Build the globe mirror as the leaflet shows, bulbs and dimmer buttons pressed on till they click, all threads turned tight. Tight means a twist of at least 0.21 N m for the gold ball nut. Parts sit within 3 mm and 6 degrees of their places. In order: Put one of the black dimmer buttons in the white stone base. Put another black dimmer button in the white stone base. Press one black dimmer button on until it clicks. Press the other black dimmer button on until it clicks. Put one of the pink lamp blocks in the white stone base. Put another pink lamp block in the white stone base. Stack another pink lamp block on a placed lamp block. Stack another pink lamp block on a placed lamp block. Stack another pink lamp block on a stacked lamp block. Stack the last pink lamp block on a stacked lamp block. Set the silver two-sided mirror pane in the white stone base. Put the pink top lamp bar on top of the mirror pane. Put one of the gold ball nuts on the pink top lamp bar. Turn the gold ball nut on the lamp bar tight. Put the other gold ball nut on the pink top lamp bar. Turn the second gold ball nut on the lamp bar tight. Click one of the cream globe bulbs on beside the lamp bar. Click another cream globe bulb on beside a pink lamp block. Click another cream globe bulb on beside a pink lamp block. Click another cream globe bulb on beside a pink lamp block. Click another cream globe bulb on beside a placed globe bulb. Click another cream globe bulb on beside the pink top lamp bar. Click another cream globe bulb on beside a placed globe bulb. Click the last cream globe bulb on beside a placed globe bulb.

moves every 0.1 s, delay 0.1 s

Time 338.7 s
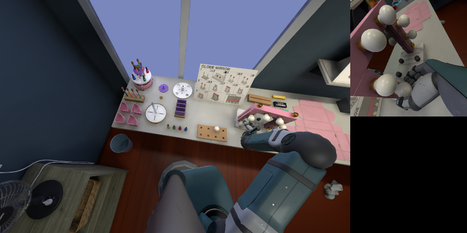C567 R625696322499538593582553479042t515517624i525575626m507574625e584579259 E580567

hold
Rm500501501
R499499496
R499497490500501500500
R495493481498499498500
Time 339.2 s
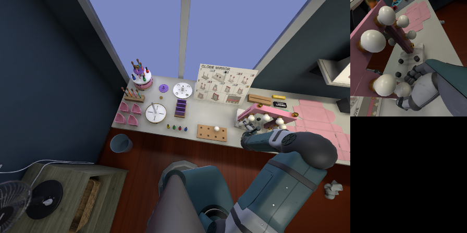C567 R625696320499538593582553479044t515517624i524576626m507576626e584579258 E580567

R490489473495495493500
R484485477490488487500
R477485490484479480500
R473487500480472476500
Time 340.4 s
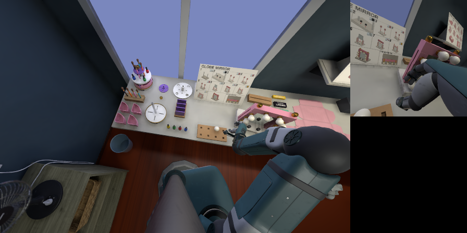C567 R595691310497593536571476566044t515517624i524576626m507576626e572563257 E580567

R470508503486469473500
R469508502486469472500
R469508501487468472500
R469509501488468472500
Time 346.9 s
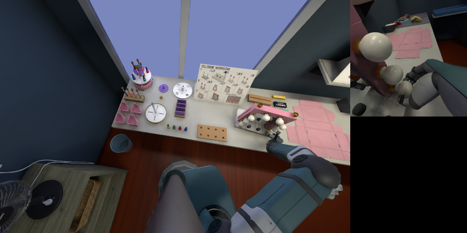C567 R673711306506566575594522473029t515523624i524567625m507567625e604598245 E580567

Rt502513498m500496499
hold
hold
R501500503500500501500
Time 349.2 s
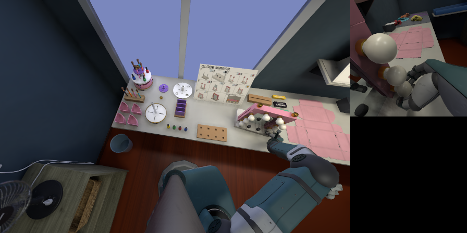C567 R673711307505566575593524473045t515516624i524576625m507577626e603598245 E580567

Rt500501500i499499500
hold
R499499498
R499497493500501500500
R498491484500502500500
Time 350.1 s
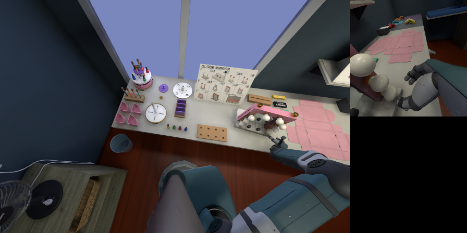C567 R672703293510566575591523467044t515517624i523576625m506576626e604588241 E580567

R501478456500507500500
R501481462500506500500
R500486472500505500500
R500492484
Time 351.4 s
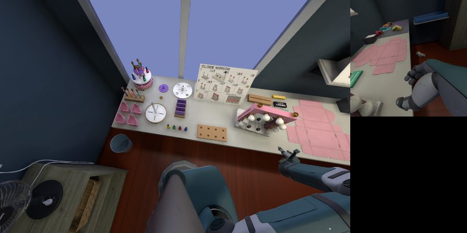C567 R672693273519566573587523457044t515517624i523576625m506576626e605574230 E580567

done
